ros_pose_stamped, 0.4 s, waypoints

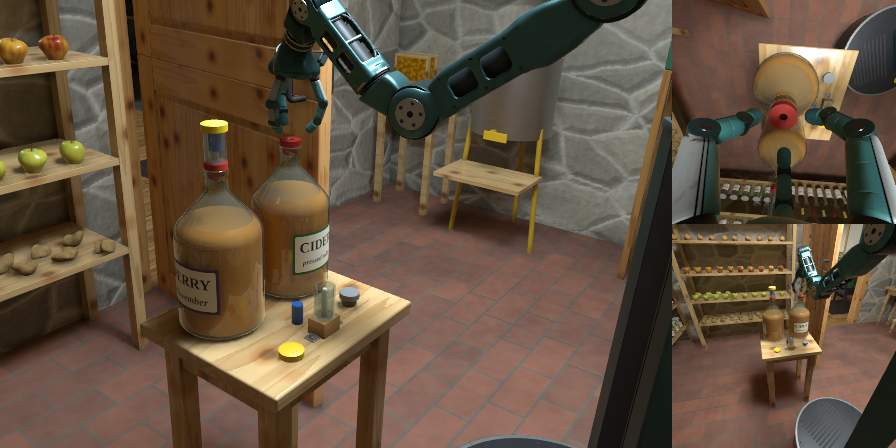R 589 -200 356, 5 2 -100, -59 81 -1, 58, tips 0 -38 152, 32 19 153, -32 19 152. Base. Camera 298 989 656, 15 -91 -39, -98 -17 3
pose: {position: {x: 0.5885, y: -0.2001, z: 0.3557}, orientation: {x: -0.310, y: 0.950, z: 0.002, w: 0.028}}
gripper: {position: 0.0581}
thumb: {thumb_x: 0.0000, thumb_y: -0.0377, thumb_z: 0.1524}
index: {index_x: 0.0321, index_y: 0.0185, index_z: 0.1526}
middle: {middle_x: -0.0323, middle_y: 0.0187, middle_z: 0.1521}
base: {forward: 0.0000, left: 0.0000, turn_left: 0.000}

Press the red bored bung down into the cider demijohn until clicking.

pose: {position: {x: 0.5890, y: -0.2029, z: 0.3543}, orientation: {x: -0.328, y: 0.945, z: 0.001, w: 0.000}}
gripper: {position: 0.0586}
thumb: {thumb_x: 0.0000, thumb_y: -0.0384, thumb_z: 0.1526}
index: {index_x: 0.0322, index_y: 0.0191, index_z: 0.1526}
middle: {middle_x: -0.0321, middle_y: 0.0188, middle_z: 0.1524}
base: {forward: 0.0001, left: 0.0000, turn_left: 0.000}
